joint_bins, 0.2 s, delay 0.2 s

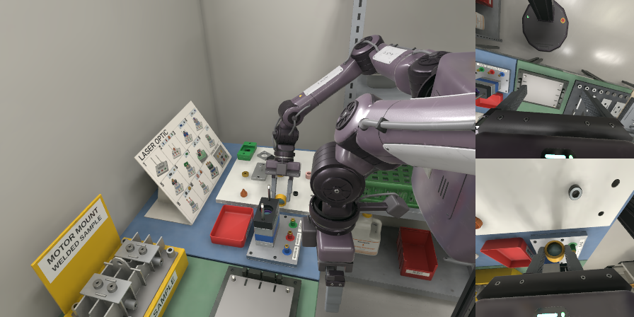R joints 71 79 -105 93 -43 25 25, 413 -343 55, 9 54 -84, -99 16 0, 38. L joints 151 34 -129 139 -54 32 -172, 322 131 303, 0 0 -100, 0 100 0, 110. Torso joints 828. Base. Camera 387 491 782, 15 -82 -56, -99 -12 -9

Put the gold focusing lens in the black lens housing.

141 122 122 131 110 111 115 67 128 128 128 128 128 128 128 255 128 128 128 128
